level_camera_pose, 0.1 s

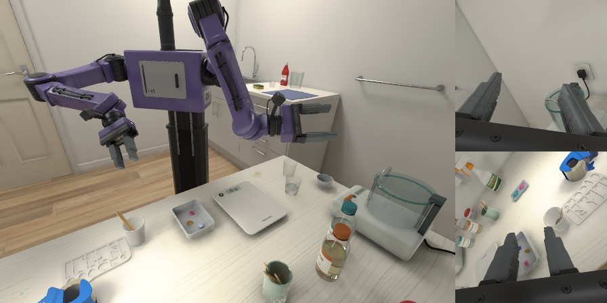R -278 289 507, 45 54 -71, -85 49 -16, 36. L 268 168 521, 98 -12 -14, -4 60 -80, 77. Camera 1243, 1 45 89, 100 -2 0
R430572377545554429415549484036 L567542380598488486496560420077

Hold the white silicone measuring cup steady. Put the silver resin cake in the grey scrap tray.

R428581370537561430413550498028 L546552370584526452446553434077
